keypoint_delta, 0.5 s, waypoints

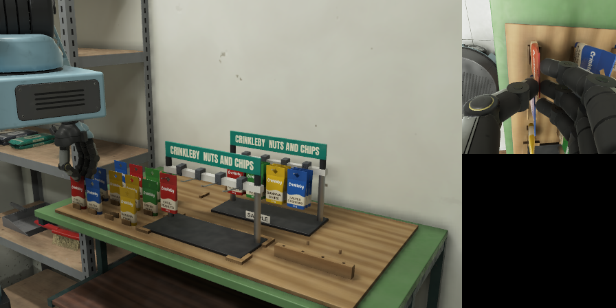R -492 480 1510, 6 99 9, 56 -11 82, 0, tips 0 -12 176, 30 9 178, 0 10 178, -30 7 178. Camera 614, 0 26 96, 100 0 0

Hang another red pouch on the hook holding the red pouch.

R498477497t500505498i500498499m500497498r500498499
